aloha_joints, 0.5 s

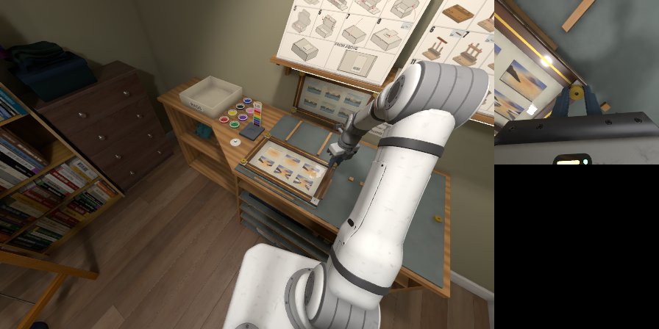R joints 5 38 101 0 41 142, 604 -52 885, 0 0 -100, 54 -84 0, 25. Torso joints 501. Base. Camera -4 173 1526, 59 19 -78, 30 -95 0
[0.095, 0.662, 1.766, -0.006, 0.716, 2.476, 0.22, 0.501, 0.000, 0.000, 0.000]

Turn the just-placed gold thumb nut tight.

[0.094, 0.661, 1.765, -0.006, 0.717, 2.476, 0.31, 0.501, 0.000, 0.000, 0.000]
